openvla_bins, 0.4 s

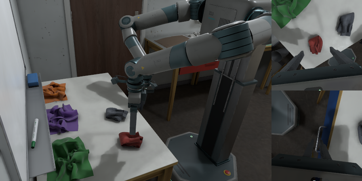R 17 109 1287, -20 88 42, -88 2 -47, 26. L -10 139 923, -5 87 49, 4 -49 87, 118. Base. Camera 1469, 5 -87 -49

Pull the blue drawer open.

120 129 125 128 128 128 51 121 129 125 128 128 128 236 119 128 128
